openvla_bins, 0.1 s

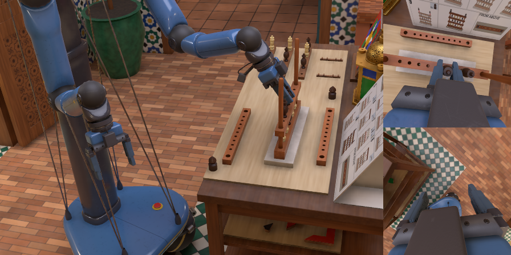R -217 115 1525, 24 92 32, -84 36 -41, 94. L 298 -93 1656, 58 76 29, -32 55 -77, 21. Base. Camera 1890, -8 -83 -55

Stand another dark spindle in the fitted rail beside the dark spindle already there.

128 128 128 128 128 128 255 128 129 129 128 128 128 0 128 128 128
